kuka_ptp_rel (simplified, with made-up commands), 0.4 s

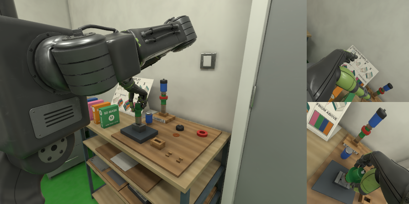R joints 108 22 -118 115 -119 80 -59, 465 -77 965, 1 0 -100, 93 -36 1, 43, tips 14 17 125, 24 75 126, 6 76 125, -10 41 57, -22 41 51. L joints 10 47 34 135 69 -71 86, 429 299 1220, 53 -81 -25, -84 -54 -3, 96, tips 15 12 123, 21 -106 124, 4 -106 125, -13 -107 122, -28 -104 102. Torso joints 444. Base. Camera -175 -440 1213, 88 38 -29, 39 -92 -1

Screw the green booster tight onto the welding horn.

R: PTP_REL {A1 0.01, A2 0.03, A3 -0.01, A4 0.05, A5 -0.01, A6 0.01, A7 0.02}
R: GRIP(55.5)
R: SET_thumb({thumb_x -2.2, thumb_y -19.5, thumb_z 1.8})
R: SET_index({index_x 0.3, index_y 13.4, index_z 0.8})
R: SET_middle({middle_x -0.1, middle_y 14.1, middle_z 1.3})
R: SET_ring({ring_x 0.5, ring_y -0.6, ring_z 1.3})
R: SET_little({little_x -0.8, little_y -0.3, little_z 1.9})
L: PTP_REL {A1 0.01, A2 0.01, A3 0.01, A4 0.05, A5 -0.01, A6 -0.02, A7 0.04}
